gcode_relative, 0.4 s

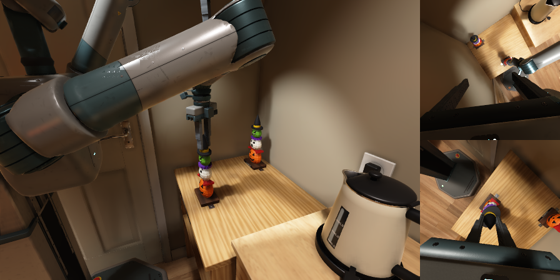R 504 9 266, 0 1 -100, 90 44 0, 34. L 612 181 713, 6 -3 -100, -48 -88 0, 128. Base. Camera 253 -659 577, 36 85 -38, 92 -40 -3

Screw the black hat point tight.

T1 G91 G1 X0.2 Y0.2 Z-1.1 A-0.3 B0.4 C-46.2 S27.5
